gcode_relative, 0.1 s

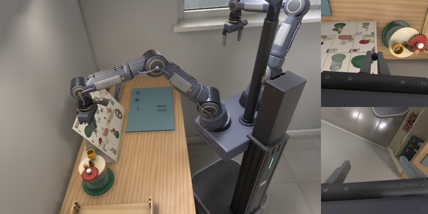R 381 -230 337, 0 0 -100, 0 100 0, 110. L 230 724 257, 0 0 -100, -82 58 0, 12. Base. Camera -600 794 1001, 68 -34 -65, -50 -86 -7

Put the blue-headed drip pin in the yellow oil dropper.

T2 G91 G1 X-15.5 Y14.1 Z-0.6 A-0.2 B0.0 C1.1 S0.4
